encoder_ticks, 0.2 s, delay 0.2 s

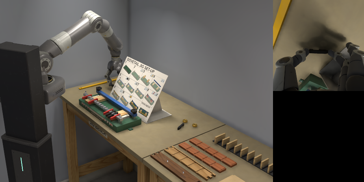R joints 24 63 23 73 -42 58 79, 719 -122 47, 0 0 -100, 1 -100 0, 62, tips 0 -43 176, 30 97 176, 0 42 178, -30 103 173. Torso joints 880. Base. Camera -1443 -1157 1053, 85 35 -40, 38 -92 0
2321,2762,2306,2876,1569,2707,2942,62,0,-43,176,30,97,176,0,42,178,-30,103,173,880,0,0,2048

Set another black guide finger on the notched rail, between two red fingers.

2273,2713,2303,2945,1582,2687,3111,46,0,-37,175,30,96,176,0,33,177,-30,108,170,879,0,0,2048
